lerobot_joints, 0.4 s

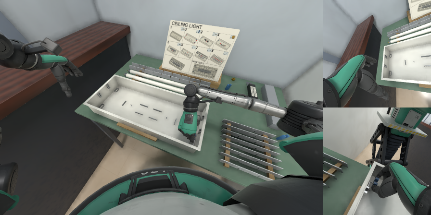R joints 51 50 -73 108 98 -102 -86, 260 -186 68, -16 -27 -95, -87 50 1, 9, tips 15 31 124, 15 65 125, 6 45 63, -10 43 56, -22 42 51. L joints 27 39 -1 124 39 -104 23, 461 284 272, 0 0 -100, -100 0 0, 96, tips 15 12 123, 21 -106 124, 4 -106 125, -13 -107 122, -28 -104 102. Torso joints 330. Base. Head -7 51. Camera 95 -10 557, 58 -8 -81, -13 -99 1
{"right_j1.pos": 51.3, "right_j2.pos": 50.0, "right_j3.pos": -72.8, "right_j4.pos": 108.1, "right_j5.pos": 97.6, "right_j6.pos": -101.9, "right_j7.pos": -86.3, "right_grip.pos": 9, "right_thumb_x.pos": 15.1, "right_thumb_y.pos": 31.2, "right_thumb_z.pos": 123.7, "right_index_x.pos": 15.1, "right_index_y.pos": 65.0, "right_index_z.pos": 124.9, "right_middle_x.pos": 6.4, "right_middle_y.pos": 44.9, "right_middle_z.pos": 62.7, "right_ring_x.pos": -9.7, "right_ring_y.pos": 43.4, "right_ring_z.pos": 55.5, "right_little_x.pos": -21.9, "right_little_y.pos": 41.9, "right_little_z.pos": 50.5, "left_j1.pos": 27.1, "left_j2.pos": 39.5, "left_j3.pos": -1.2, "left_j4.pos": 124.3, "left_j5.pos": 39.3, "left_j6.pos": -103.5, "left_j7.pos": 22.5, "left_grip.pos": 100, "left_thumb_x.pos": 15.0, "left_thumb_y.pos": 12.0, "left_thumb_z.pos": 123.1, "left_index_x.pos": 21.1, "left_index_y.pos": -105.7, "left_index_z.pos": 124.2, "left_middle_x.pos": 4.0, "left_middle_y.pos": -106.2, "left_middle_z.pos": 125.3, "left_ring_x.pos": -12.6, "left_ring_y.pos": -106.9, "left_ring_z.pos": 121.5, "left_little_x.pos": -28.1, "left_little_y.pos": -104.4, "left_little_z.pos": 102.2, "t1.pos": 330.4, "forward.pos": 0.0, "left.pos": 0.0, "turn_left.pos": 0.0, "pan.pos": -7.5, "tilt.pos": 51.4}

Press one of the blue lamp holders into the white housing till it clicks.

{"right_j1.pos": 50.4, "right_j2.pos": 50.8, "right_j3.pos": -73.0, "right_j4.pos": 108.3, "right_j5.pos": 96.5, "right_j6.pos": -100.7, "right_j7.pos": -86.8, "right_grip.pos": 0, "right_thumb_x.pos": 20.1, "right_thumb_y.pos": 70.2, "right_thumb_z.pos": 103.6, "right_index_x.pos": 23.3, "right_index_y.pos": 25.3, "right_index_z.pos": 102.9, "right_middle_x.pos": 6.4, "right_middle_y.pos": 45.0, "right_middle_z.pos": 62.7, "right_ring_x.pos": -9.9, "right_ring_y.pos": 42.8, "right_ring_z.pos": 55.7, "right_little_x.pos": -21.3, "right_little_y.pos": 41.5, "right_little_z.pos": 50.9, "left_j1.pos": 27.1, "left_j2.pos": 39.5, "left_j3.pos": -1.2, "left_j4.pos": 124.3, "left_j5.pos": 39.3, "left_j6.pos": -103.6, "left_j7.pos": 22.5, "left_grip.pos": 100, "left_thumb_x.pos": 15.0, "left_thumb_y.pos": 12.0, "left_thumb_z.pos": 123.1, "left_index_x.pos": 21.1, "left_index_y.pos": -105.7, "left_index_z.pos": 124.2, "left_middle_x.pos": 4.0, "left_middle_y.pos": -106.2, "left_middle_z.pos": 125.3, "left_ring_x.pos": -12.6, "left_ring_y.pos": -106.9, "left_ring_z.pos": 121.5, "left_little_x.pos": -28.2, "left_little_y.pos": -104.4, "left_little_z.pos": 102.2, "t1.pos": 330.4, "forward.pos": 0.0, "left.pos": 0.2, "turn_left.pos": 0.0, "pan.pos": -7.4, "tilt.pos": 51.3}
